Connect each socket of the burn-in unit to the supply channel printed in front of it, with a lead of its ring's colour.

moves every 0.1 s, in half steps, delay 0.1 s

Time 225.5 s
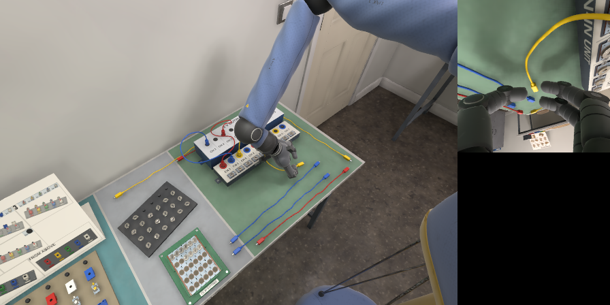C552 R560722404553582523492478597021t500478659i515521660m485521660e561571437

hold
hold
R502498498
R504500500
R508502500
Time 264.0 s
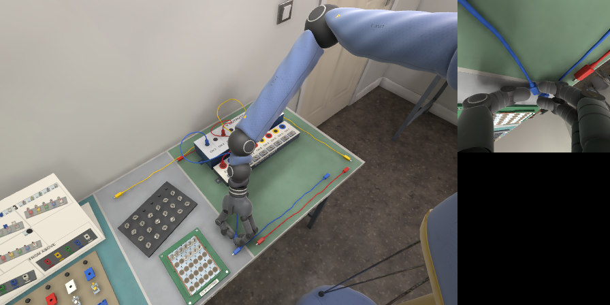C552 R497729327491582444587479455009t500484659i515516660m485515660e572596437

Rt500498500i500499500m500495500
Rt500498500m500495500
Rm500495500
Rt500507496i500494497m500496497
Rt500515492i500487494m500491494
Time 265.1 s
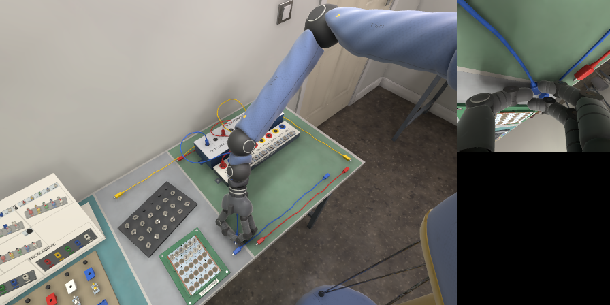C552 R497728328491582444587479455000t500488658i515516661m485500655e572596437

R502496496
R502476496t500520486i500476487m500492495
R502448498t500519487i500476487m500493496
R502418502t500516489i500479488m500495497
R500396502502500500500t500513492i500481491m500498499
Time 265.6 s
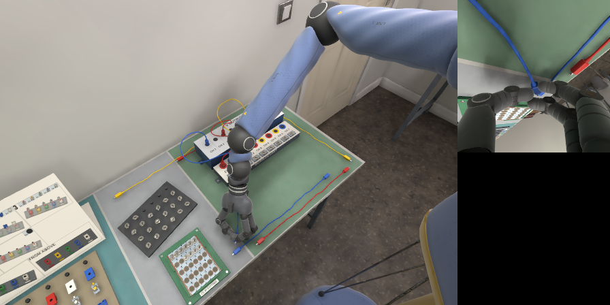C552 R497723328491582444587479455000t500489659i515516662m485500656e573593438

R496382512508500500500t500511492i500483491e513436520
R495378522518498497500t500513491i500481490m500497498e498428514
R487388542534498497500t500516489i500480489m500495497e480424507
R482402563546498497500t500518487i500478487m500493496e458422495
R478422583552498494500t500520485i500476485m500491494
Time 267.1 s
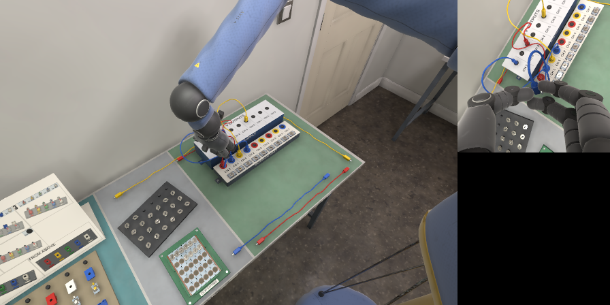C552 R481678395500589546589521459000t500489660i515516662m485499656e539545424

R479546593544500495500e397506403
R486558570532498497500e432542436
R495564544e465558469
R501560524
R502546510
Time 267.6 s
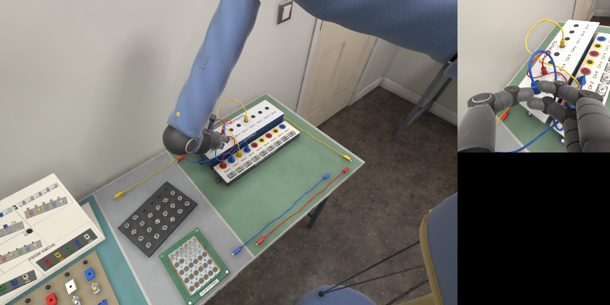C552 R477692418504569572590528467000t500489660i515516662m485499656e518547405

R502528502t500522484i500476487
Rt500520485i500477487m500492494
Rt500517488i500479489m500495496
Rt500514490i500482491m500497498
Rt500511493i500484493m500499499
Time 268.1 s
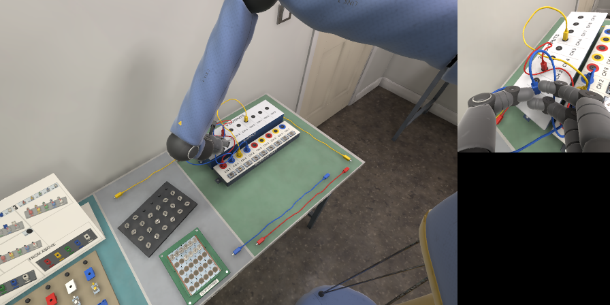C552 R476699419504569572590529468000t500489660i515516662m485499657e517553404

R502498498
hold
hold
R502496500
R502498512
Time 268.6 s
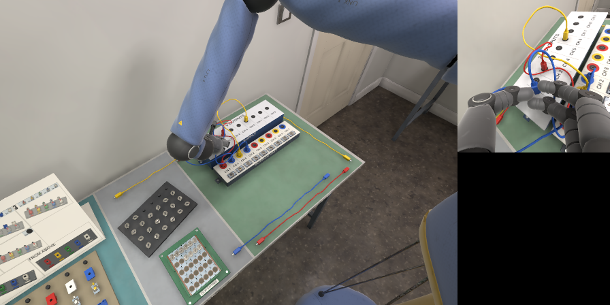C552 R477699419503569572590529468000t500488660i515516663m485500657e517553404

R505502526500500498500
R505508536500500496500
R505510540500500496500
R505514534500500496500
R505516526t500514491i500483492m500497498
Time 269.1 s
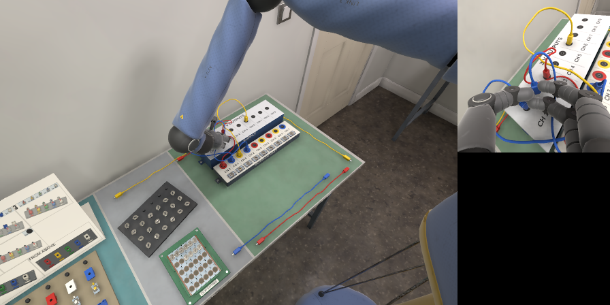C552 R477702428506569572591526468000t500489660i515516663m485500657e520554407

R504516514t500516489i500481490m500495497e498514498
R504514508t500517487i500479489m500494496e496514496
R502508502t500519486i500478488m500492495
R502502500t500521484i500476487m500491494
Rt500522483i500475486m500490493
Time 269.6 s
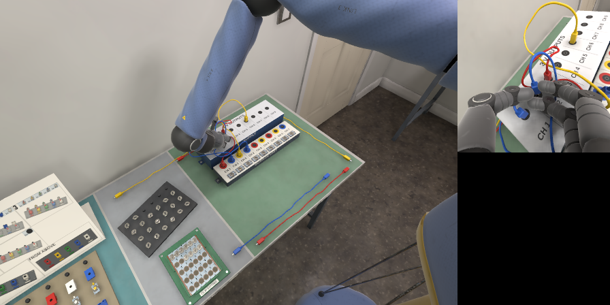C552 R478706432506569572591526468000t500489660i515516663m485499657e520557408

hold
hold
hold
R502500496
hold
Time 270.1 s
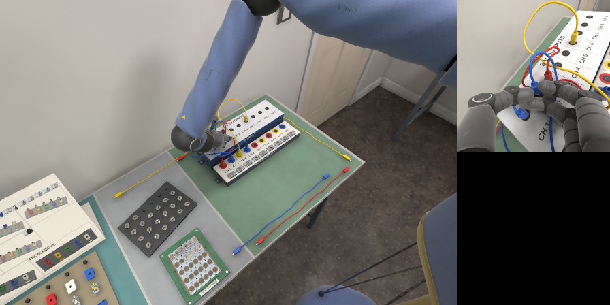C552 R478706432506569572591526468000t500489660i515516663m485499657e520557408

R502500498
hold
R502500496
hold
R502500494
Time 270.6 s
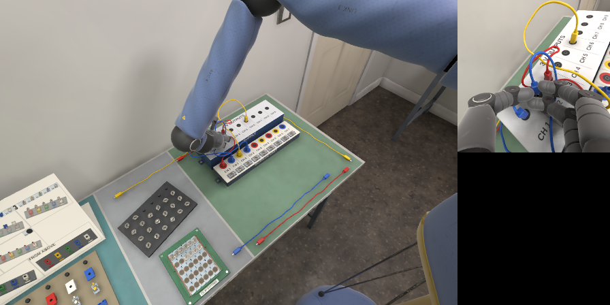C552 R478706431506569572591526468000t500489660i515516663m485499657e520557408

hold
R502500494
R502500492
R500500490498500498500
R500498492496500496500
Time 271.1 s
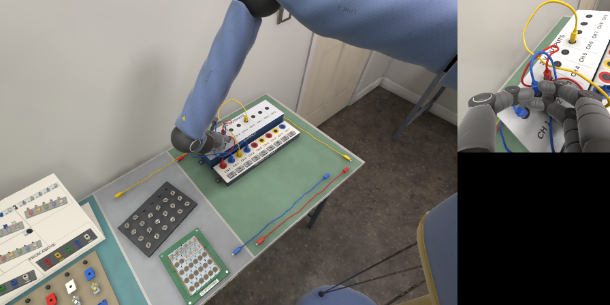C552 R478706431506569572591526468000t500489660i515516663m485499657e520557407

R500498492494500494500
R500498490492500494500
R502498490
hold
hold
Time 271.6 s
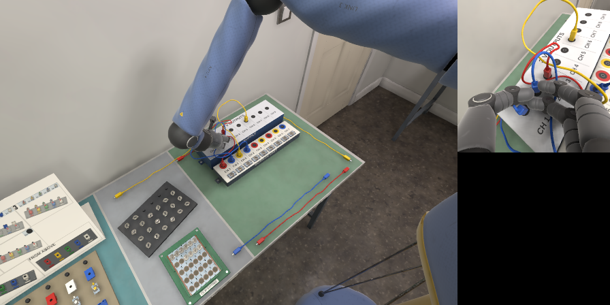C552 R477706430508572568592521466000t500489660i515516663m485499657e521556409

hold
R502500494e500516502
R502502494
R504504496
R502504496
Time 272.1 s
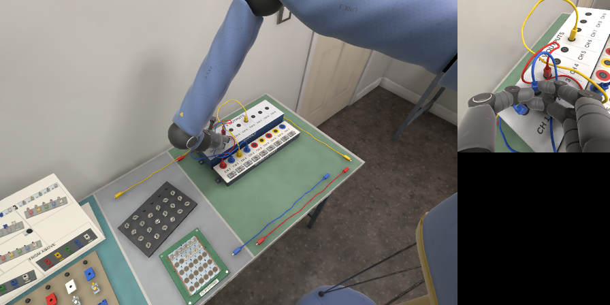C552 R477707430508572568592521466000t500489660i515516663m485499657e522557409

R502504494e512530514
R504504494500500498500
hold
R504502496
hold
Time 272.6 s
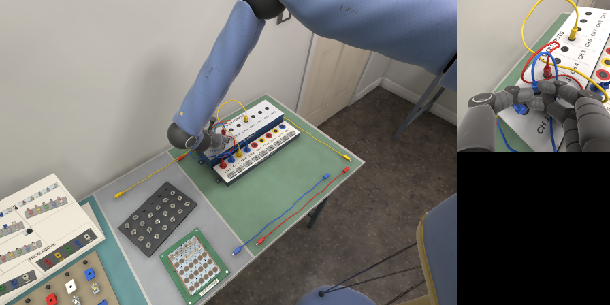C552 R477707430509572568592521466000t500489660i515516663m485499657e523560411

hold
R504504496
R504508496
R504510496
R504510496
R504508498492500500500
R504508498484500500500
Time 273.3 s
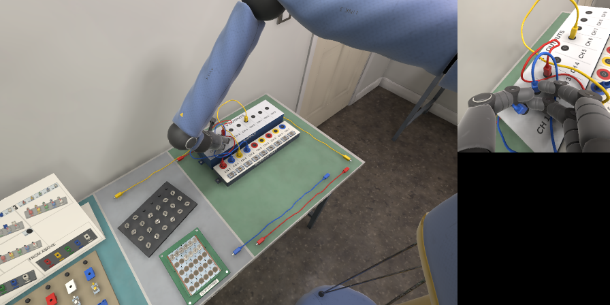C552 R477708430509572568592521466000t500489660i515516663m485499657e523561411

R506506498482500501500e539502537
R506506498482500501500
Re529510525
R504506498496500500500
hold
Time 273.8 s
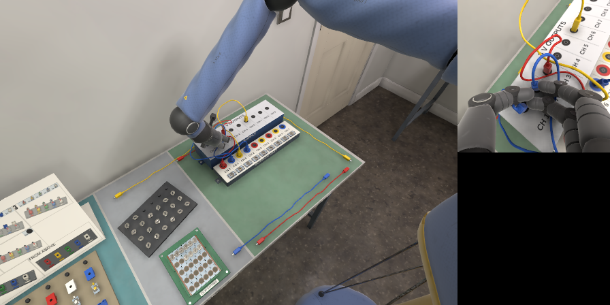C552 R477709429508581558592517464000t500489660i515516663m485499657e532559419

hold
R506502498t500519485i500477486m500493494
R506500498t500508493i500488492m500504499
R506496500t500494498i500500496m500515502
Rt500488500i500505497m500516502
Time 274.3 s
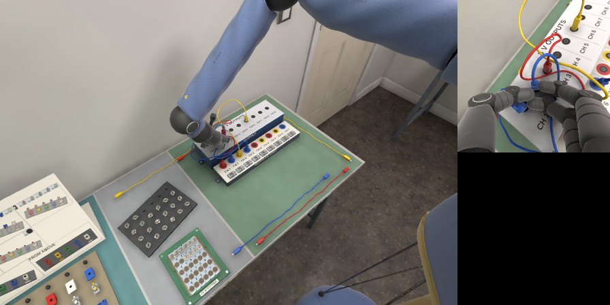C552 R477709429508581558591517463000t500489660i515516663m485499657e532559419

R504494498t500487501i500506498m500518504
Rt500489500
Rm500509502
R502492494t500500499m500507501
R502474484t500502500m500506501
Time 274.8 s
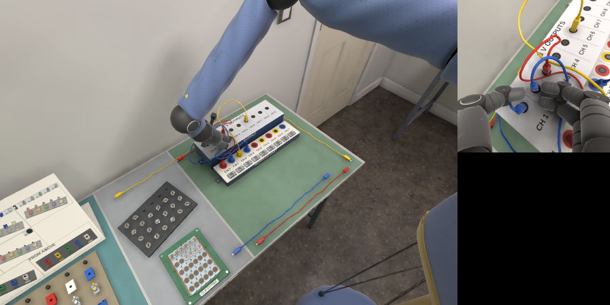C552 R477708429508581558591517463023t500474659i515521660m485518659e533559420

R501452472t500503500m500502500
R507430454500500502500t500503500m500499500
R516420438496502506500m500498500
R542428423484510516500m500498500
R564444414475516527500
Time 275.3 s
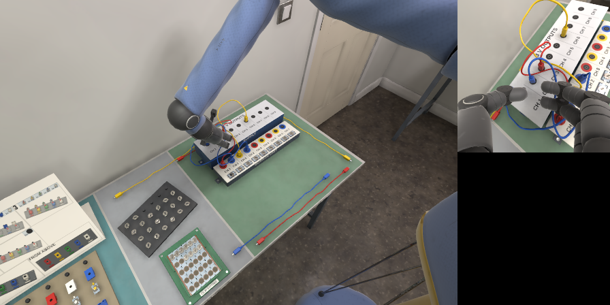C552 R479695420506582556591519463022t500478658i515521660m485522660e535551421

R579460412469520531500e614484573
R585472409465522531500e626496572
R587482409463522529500e636512570
R589486409461522527500e646524566
R591492407461524525500
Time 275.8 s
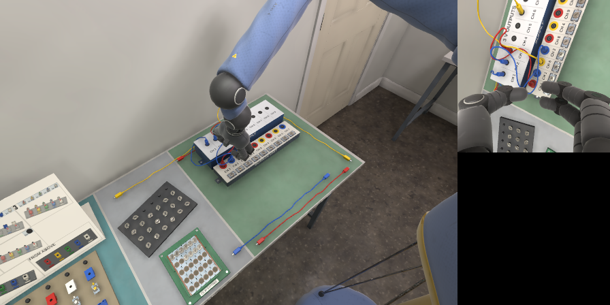C552 R499685396489594532575529441021t500478658i515521660m485521660e565546439

R591494407459524523500
R591500409457522521500
R589504409457522519500e669548535
R587510405454522517500e669546521
R581516404452522515500e668548511
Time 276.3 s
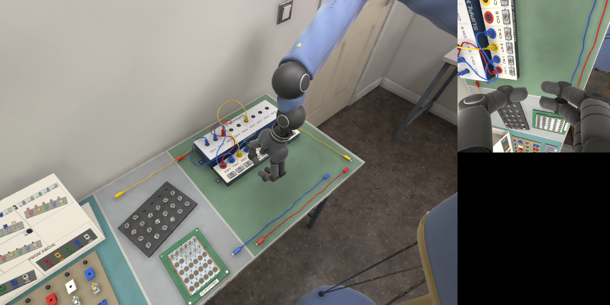C552 R523685371472596501555517418021t500478658i515521660m485521660e604557451

R571528406448522514500e652542500
R557542408448522514500
R530562415458518511500
R502582424470512507500
R476590439482506503500e394546493
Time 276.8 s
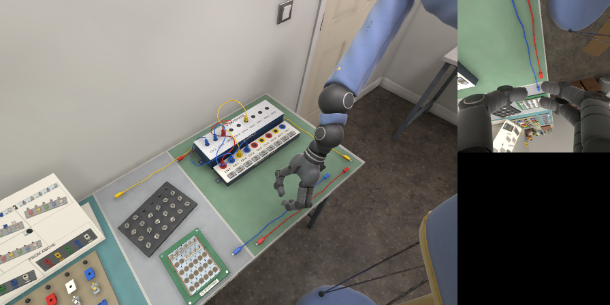C552 R539695345458586470537485408021t500478658i515521660m485521660e626567452

R463588455e386546489
R463576465e414554485
R469562473e454556487
R477548481e482554489
R484536486500500502500e494544490
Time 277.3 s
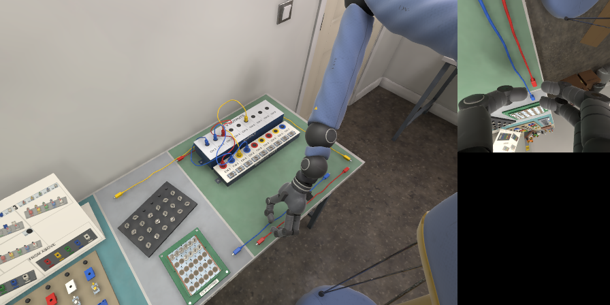C552 R530717333457583464534478409021t500478658i515521660m485521660e600582449

R490520492e502524496
hold
hold
hold
hold
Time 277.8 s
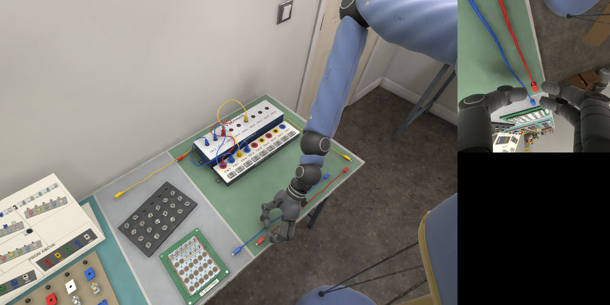C552 R527722331456582464535478409021t500478658i515521660m485521660e598588447

hold
R500500496
R498504494e508510500
R496504494500502500500e512516498
R496504494e512514500
R496502494500502502500e506510498
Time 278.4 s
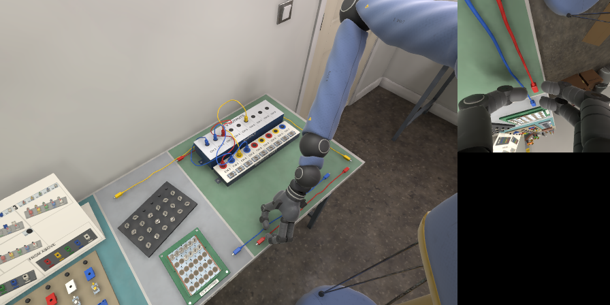C552 R526723330456582464534478408021t500478658i515521660m485521660e599590447

R496504492500502502500
R496504492
R496504494500502500500
R498504494
R498504494500502502500
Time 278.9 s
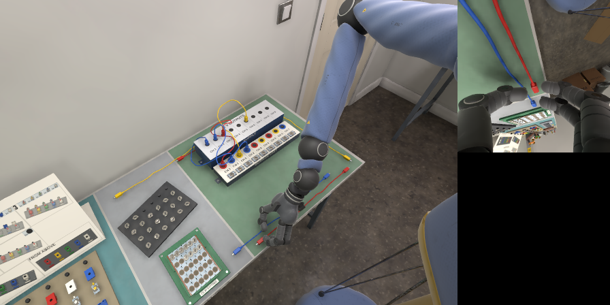C552 R524725329455582465533478408021t500478658i515521660m485521660e598593446

R496504494
R494502492
R494502492
R494504494
R494504496
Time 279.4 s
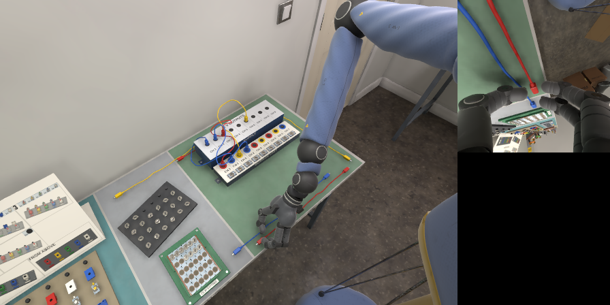C552 R523726328454582465532479408021t500478658i515521660m485521660e596595445

R494502496
R494502494
R494504492
R496504492
R496502494
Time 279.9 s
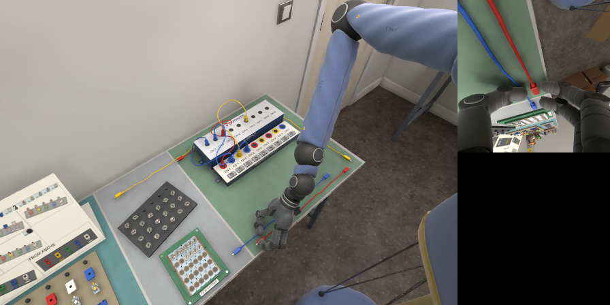C552 R521728327454582465532479408021t500478658i515521660m485521660e594596444

R494502494
R494504494
R494504494t500499500
R502496498t500499501
hold
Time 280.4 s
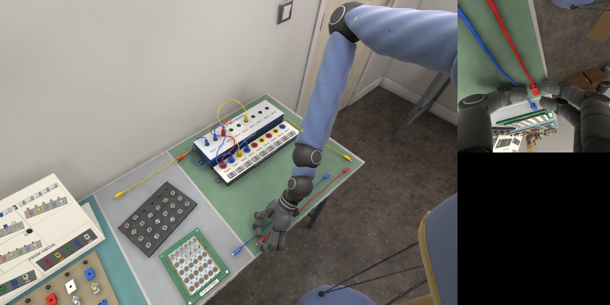C552 R520729326454582465532479408020t500478657i515521660m485521660e592598444

hold
Rt500499501
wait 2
R502496500t500501500m500499500
Rt500505498i500496498m500496498
Rt500502499i500499499m500498499
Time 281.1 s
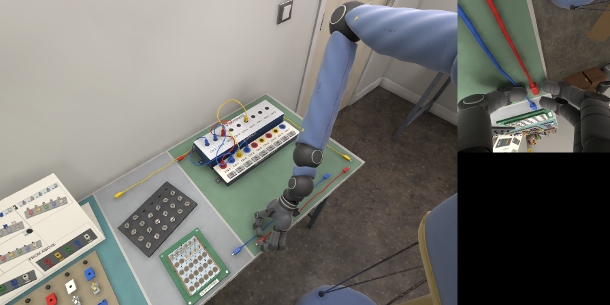C552 R520728326454582465532479408021t500478658i515521660m485521660e592597444

Rt500506497i500495498m500495498
Rt500499501i500500501m500500501
Rt500503499i500497500m500497499
Rt500499501i500501501m500500501
Rt500501501i500498501m500498501
Rt500503502i500497501m500497501
Ri500496501m500496501
Rt500504500i500495500m500495500
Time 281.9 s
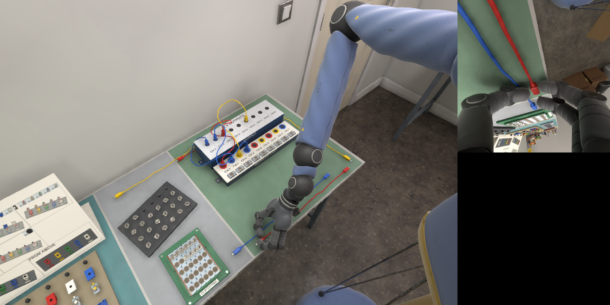C552 R520728326454582465532479408011t500483658i515517660m485516660e593597444

Rt500504500i500495500m500495500
Rt500499500i500500499m500495500
Ri500501500m500495500
Rt500506496i500494497m500496498
Rt500514492i500488494m500492494
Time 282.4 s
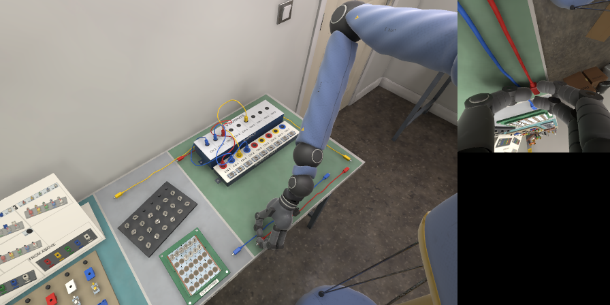C552 R520728326454582465532479408005t500485659i515515660m485509660e593597444

Rt500520486i500482490m500487490
Rt500519487m500489493
Rt500519486i500478488m500492496
Rt500519487
Ri500477487
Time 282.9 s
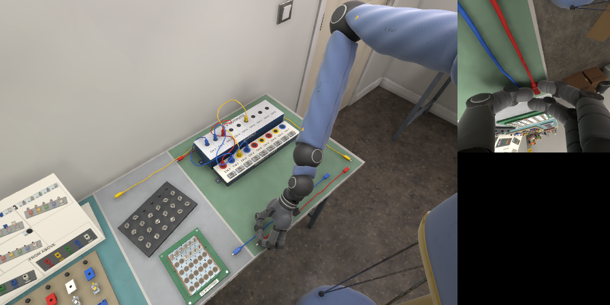C552 R520728326454582465532479408000t500488658i515516661m485500655e593597444

Rt500520486m500493496
hold
R500494496
R500472498
R502444502502500500500t500520486i500475486m500492495
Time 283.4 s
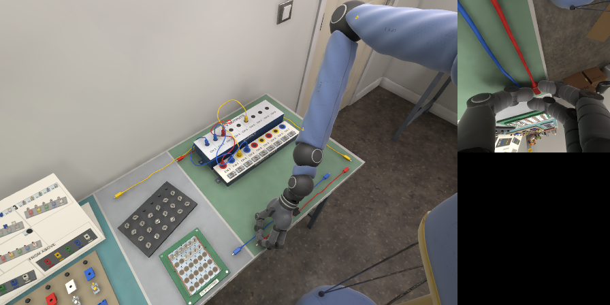C552 R520728326454582465532479408000t500488659i515516661m485500655e593597444

R504420514510492506500
R509408530522480513500e551438525
R512420554537466521500
R514442570549454527500
R518458582555452524500
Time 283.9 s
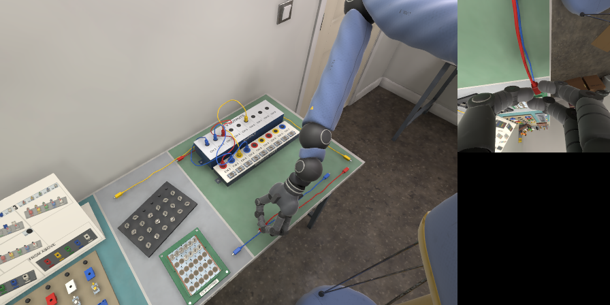C552 R521708334451582472546497411000t500489659i515516662m485500656e604584449

R521468589555454522500
R521476593555456518500
R523480595555456516500
R525484597554458514500
R525486599554458510500
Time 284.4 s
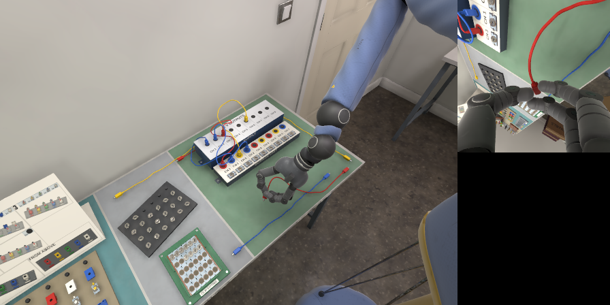C552 R526700360443582491574546452000t500489659i515516662m485500656e628574452

R525486601556458508500
R525490603558458506500
R525494603558458504500
R525498601560460502500i500474485
R525502599562460500500
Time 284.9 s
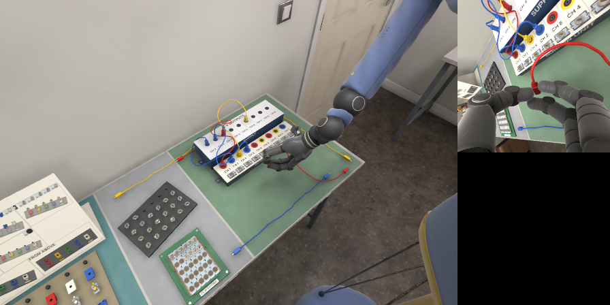C552 R533698389438578509578561514000t500489659i515516662m485500656e650565450

R523510595562460496500
R519516589562462492500
R512526580554468492500
R500540562534480495500t500521484i500476486
R489546540516492498500
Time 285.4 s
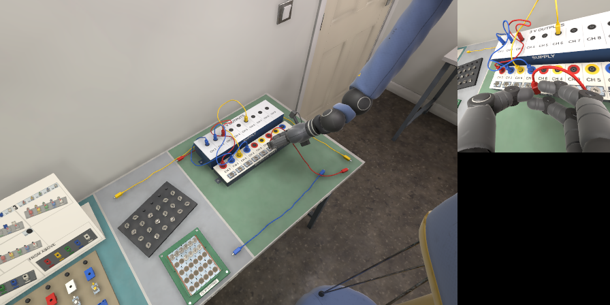C552 R538702416434571527565534568000t500489659i515516662m485499656e655563449

R487540520506498500500
R488528506
R496510500
R500500498
hold
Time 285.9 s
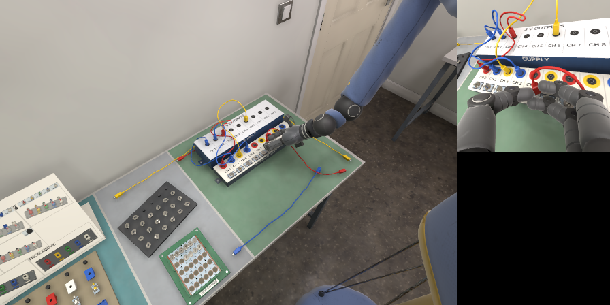C552 R535711423434569529562529573000t500489659i515516662m485500656e647568450

hold
hold
R484494504502500500500
R468494513
R457496519
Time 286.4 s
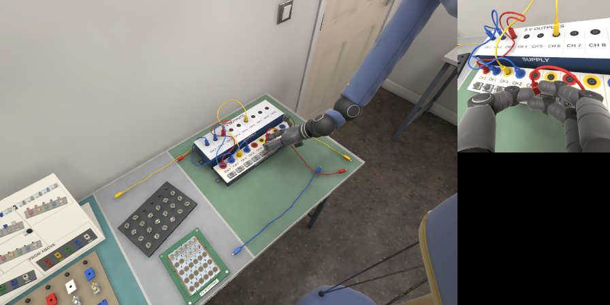C552 R534711423434569530562528573000t500489659i515516662m485500656e647568450

R455500521
R458506517
R468510513502500498500
R478514509
R490514502
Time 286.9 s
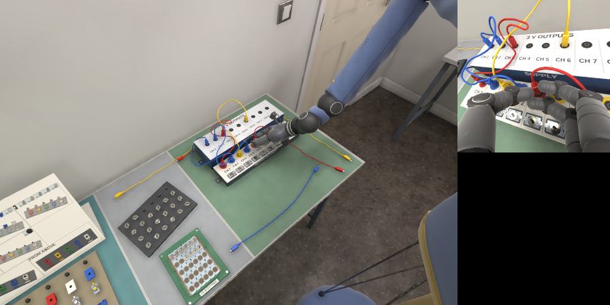C552 R522713429434569530562527573000t500489659i515516662m485500656e641571451

R498508500
hold
R502496496
hold
hold
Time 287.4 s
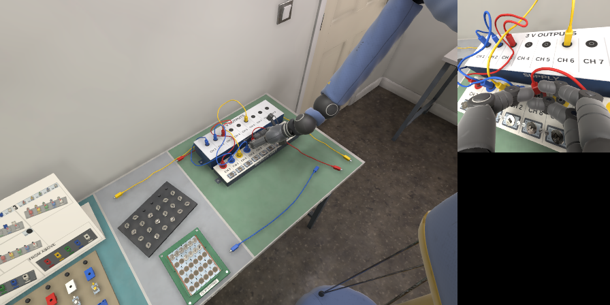C552 R521715429435569531563527573000t500489659i515516662m485500656e639573451

hold
R502498498
R502500498
hold
R502500498
hold
R504500496
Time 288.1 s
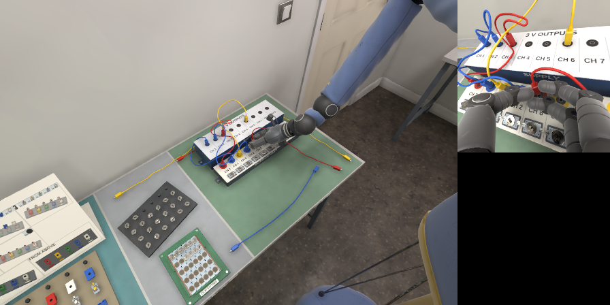C552 R521716429434569531563527573000t500489659i515516662m485500656e638573451

hold
R504500498
R506500498
R506498496
R506500496
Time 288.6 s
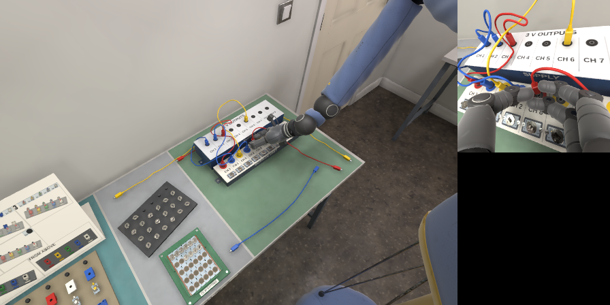C552 R521716429434569531563527573000t500489659i515516662m485500656e638573451

R504498496500500498500
R506496494502500494500
R506498494502500494500
R506498494502500494500
R506500494502500494500
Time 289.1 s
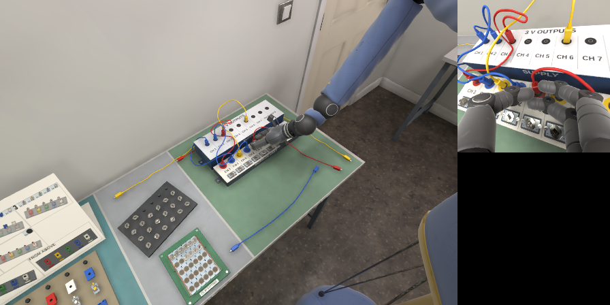C552 R522716429437571531563524573000t500489659i515516662m485500656e639573451

R504498496
hold
hold
hold
hold
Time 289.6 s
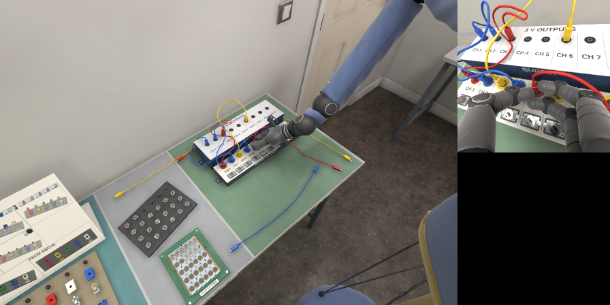C552 R523716428439572532564522574000t500489659i515516662m485500656e639572451

hold
hold
R502500498
R502502498
R502504498
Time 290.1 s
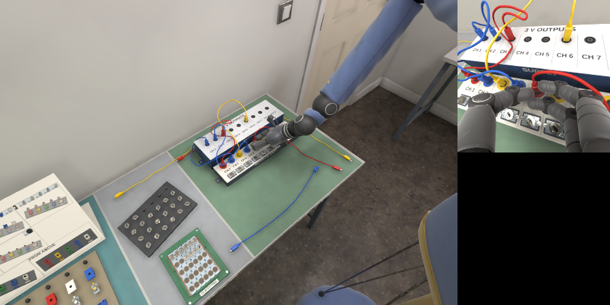C552 R523716428438572532564522574000t500489659i515516662m485500656e639572451

R502506498
hold
hold
hold
R502506498
